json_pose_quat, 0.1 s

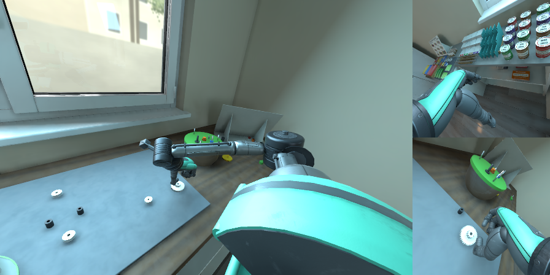R 401 -455 57, -1 -7 -100, 0 -100 7, 15, tips 17 26 106, 17 69 108, 6 44 74, -10 40 66, -21 39 60. L 389 429 212, 0 0 -100, -86 -51 0, 96, tips 15 12 123, 21 -106 124, 4 -106 125, -13 -107 122, -28 -104 102. Base. Head -59 20. Camera 140 -80 479, 40 -81 -44, -84 -51 17
{"right": {"position": [0.401, -0.455, 0.057], "rotation": [0.037, 0.999, 0.000, -0.006], "gripper": 0.015, "thumb": [0.017, 0.026, 0.106], "index": [0.017, 0.069, 0.108], "middle": [0.006, 0.044, 0.074], "ring": [-0.010, 0.040, 0.066], "little": [-0.021, 0.039, 0.060]}, "left": {"position": [0.389, 0.429, 0.212], "rotation": [0.002, 0.868, -0.497, 0.001], "gripper": 0.096, "thumb": [0.015, 0.012, 0.123], "index": [0.021, -0.106, 0.124], "middle": [0.004, -0.106, 0.125], "ring": [-0.013, -0.107, 0.122], "little": [-0.028, -0.104, 0.102]}, "base": [0.000, 0.000, 0.000], "head": [-1.034, 0.354]}

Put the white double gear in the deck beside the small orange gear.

{"right": {"position": [0.407, -0.456, 0.035], "index": [0.016, 0.068, 0.108], "middle": [0.006, 0.044, 0.075], "ring": [-0.010, 0.040, 0.065]}, "left": {"position": [0.389, 0.428, 0.212]}, "head": [-1.032, 0.355]}
